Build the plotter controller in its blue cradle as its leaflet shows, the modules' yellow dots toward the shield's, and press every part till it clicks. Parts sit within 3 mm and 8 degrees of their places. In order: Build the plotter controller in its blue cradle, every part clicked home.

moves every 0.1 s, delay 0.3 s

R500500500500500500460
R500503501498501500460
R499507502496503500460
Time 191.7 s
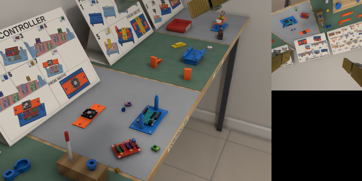C533 R507537376433558546430471435176e629401291

R496519505491506500460
R494532509484511500460
R492541513480515499460
R491544513478517499460
R492542511479517499461
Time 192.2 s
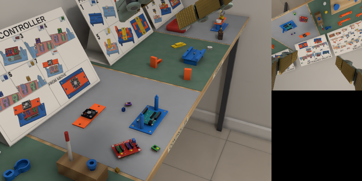C533 R506543377436563545426465442130e627402293

R493539511482516498500
R494536510484515498500
R493539512483517498500
R493544514482520497500
R491547514482522496500
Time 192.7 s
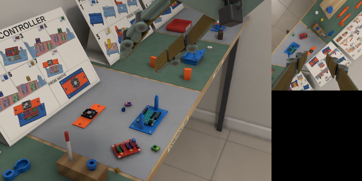C533 R502564383450579535413453482070e612412305

R491546513484522495500
R491547514484523495500
R491548515485524495500
R491548514486524494500
R491548513488524494500
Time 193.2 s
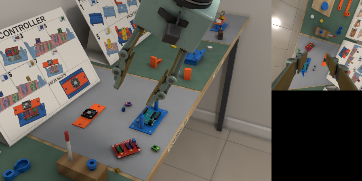C533 R497588390468592524413462530070e596427318

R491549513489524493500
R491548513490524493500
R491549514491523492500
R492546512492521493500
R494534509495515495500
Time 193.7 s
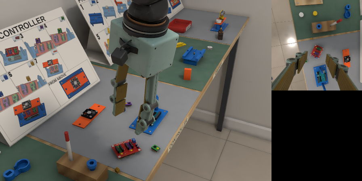C533 R493613397488599509433485573070e578452333

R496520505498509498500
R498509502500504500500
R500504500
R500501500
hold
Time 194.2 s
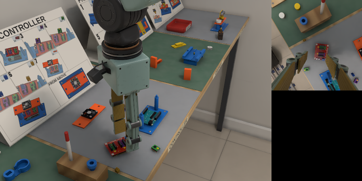C533 R489630402500600499456501590070e566477344

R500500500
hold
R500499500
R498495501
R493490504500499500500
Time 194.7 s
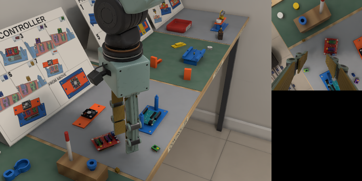C533 R489631402500600500456500590070e565477344

R481484510500498500500
R471487515500497499500
R469505515500496499500
R473523513500497500500
R483527508
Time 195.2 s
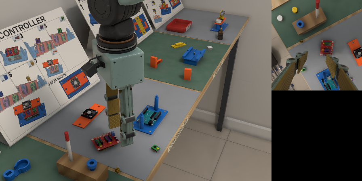C533 R484626405499600500455500589070e565478344

R492519504501499502500
R497511501
R498510501
R500508500
R500505500
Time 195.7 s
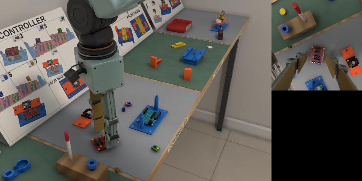C533 R475634409501600499451501587070e558495347

R500503500500500500500
hold
R500501500
hold
hold
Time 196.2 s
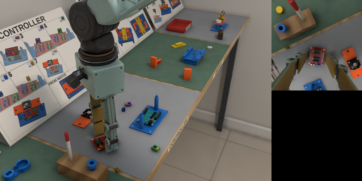C533 R474638409500600500451500587070e558496348

hold
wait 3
R500499499
hold
hold
hold
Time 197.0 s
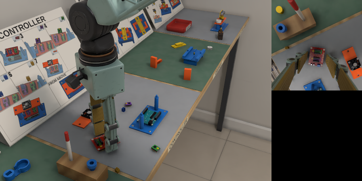C533 R474638409500600500451500587070e557497348

R500501500500500500460
R500500500500500500460
R500500500500500500460
R500500500500500500460
R500500500500500500490
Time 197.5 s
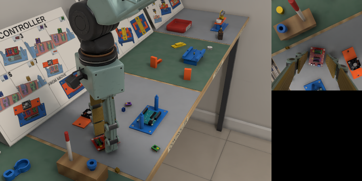C533 R474638409500600500451500587066e558496348

R500500500500500500490
R500499500501500501490
R502495501501503502500
R504490502502507503500
R508481505504516507500
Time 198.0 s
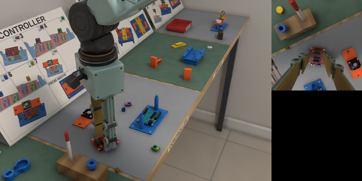C533 R474638409500600500451500587052e557496348

R512473508506524511500
R517468509506530513500
R518469511504533514500
R519473512501535514500
R518475512499535513500
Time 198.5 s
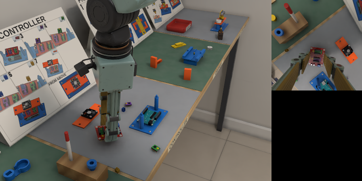C533 R478629412488599509477489597052e564482345

R517480512497535511500
R517483513495535510500
R517487514493535509500
R517490513491535508500
R516495514490535507500
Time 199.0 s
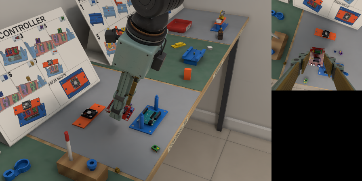C533 R487616418474594522543491590052e577460342

R517498514490535506500
R516499514489535504500
R515500514488535503500
R515502515487535500500
R514506516486535497500
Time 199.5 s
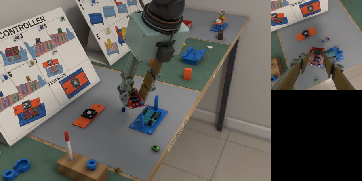C533 R497613425475594522588513545052e583456345

R513512515485535494500
R512518515486533492500
R511530513489528492500
R508540510491521492500
R504537505495512495500
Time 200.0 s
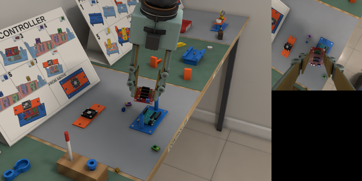C533 R504615433490599509597512479052e583465354

R500526502
R500511499
R499505499
hold
R500500500
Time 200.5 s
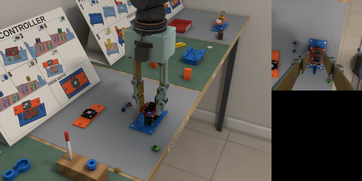C533 R507631437501600499589499454052e577487364

hold
hold
R500502500501500501500
R500504499
R499504499
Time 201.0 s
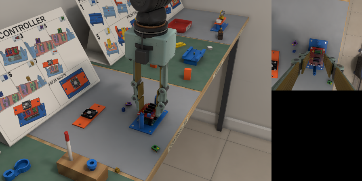C533 R507631436500600500589500454052e577486364

R499504500
R500505500
R500506500
R500507500
R500509500
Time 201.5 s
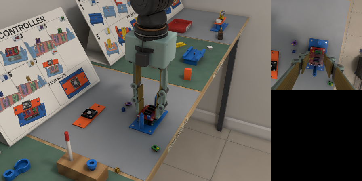C533 R506633436500600500589501454052e577486363

R500511500
R500512500
R500512500
hold
R500507500
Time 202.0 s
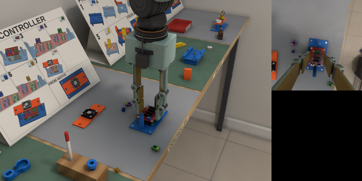C533 R506634436500600500589500454052e576488364

R500502500
R500501500
hold
hold
R500501500500500500511
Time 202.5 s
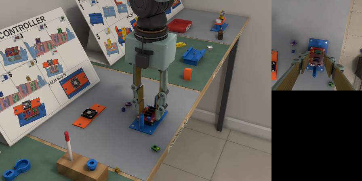C533 R506634436500600500589500454052e576487364

hold
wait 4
R500497500
R500491500
R499481501503499503500
R498471503508496507500
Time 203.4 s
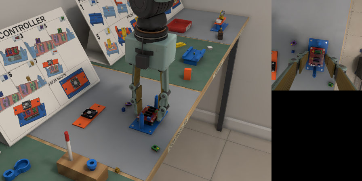C533 R506634436500600500589500454063e576487364

R497466504512493510500
R495468506514490512500
R491476510515486510500
R487482516516481508500
R482493521512477502500
